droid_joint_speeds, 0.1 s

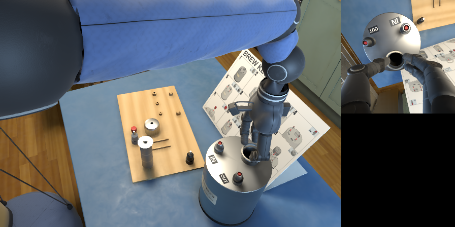R joints 114 25 -130 74 -68 29 59, 944 -278 258, 0 0 -100, 21 98 0, 35, tips 0 -33 176, 15 21 178, -15 28 177. Torso joints 784. Base. Camera 651 -658 845, 13 67 -73, 98 -19 0

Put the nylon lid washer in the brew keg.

[-0.02, 0.01, 0.01, 0.01, 0.01, -0.02, 0.01, 0.87, 0.000, 0.000, 0.000, 0.000, 0.000, 0.000, 0.000, 0.000, 0.000, 0.000, 0.000, 0.000, 0.00]
